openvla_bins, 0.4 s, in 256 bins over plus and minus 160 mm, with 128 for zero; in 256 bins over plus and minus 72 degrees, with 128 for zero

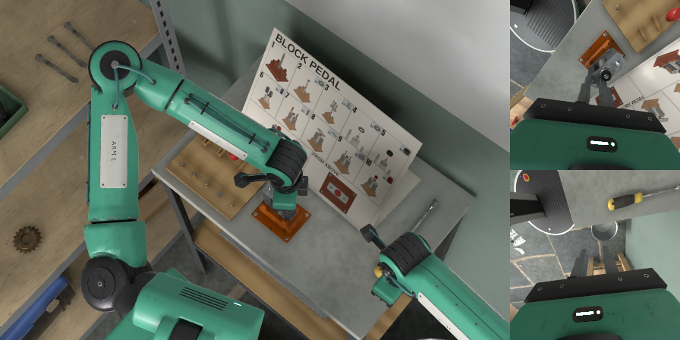R 276 237 1684, 5 40 91, 65 -71 27, 29. L 71 69 1850, 6 40 91, 10 -91 39, 16. Base. Camera 1857, -7 -40 -91

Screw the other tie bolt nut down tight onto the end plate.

128 128 128 128 128 128 67 119 116 108 127 122 113 38 128 128 128
